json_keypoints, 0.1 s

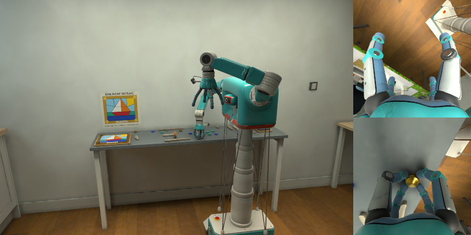R 248 -384 12, 0 -1 -100, 51 86 -1, 29, tips 0 -20 123, 21 0 123, 0 22 123, -21 0 123. L 389 429 485, 0 0 -100, 0 -100 0, 126, tips 0 73 123, 73 0 123, 0 -73 123, -73 0 123. Base. Camera 697 1593 738, -12 -96 -26, -99 13 -2
{"right": {"points": [247.4, -382.8, 132.5, 235.5, -405.0, 12.6, 260.2, -362.9, 12.3], "thumb": [0.0, -20.0, 123.3], "index": [21.4, 0.0, 123.0], "middle": [0.0, 22.2, 123.0], "ring": [-21.3, 0.0, 123.4]}, "left": {"points": [389.1, 428.8, 605.1, 388.9, 355.6, 485.1, 388.9, 501.7, 485.0], "thumb": [0.0, 72.7, 123.1], "index": [72.8, 0.0, 123.1], "middle": [0.0, -72.8, 123.1], "ring": [-72.8, 0.0, 123.1]}, "base": [0.0, 0.0, 0.000]}

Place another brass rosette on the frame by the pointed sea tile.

{"right": {"points": [247.3, -382.8, 132.3, 239.8, -397.2, 12.4, 255.5, -370.5, 12.2], "thumb": [0.0, -15.0, 123.4], "index": [16.3, 0.0, 123.0], "middle": [0.0, 18.5, 123.0], "ring": [-15.7, 0.0, 123.4]}, "left": {"points": [388.8, 428.7, 605.2, 388.7, 355.6, 485.2, 388.7, 501.7, 485.1]}}
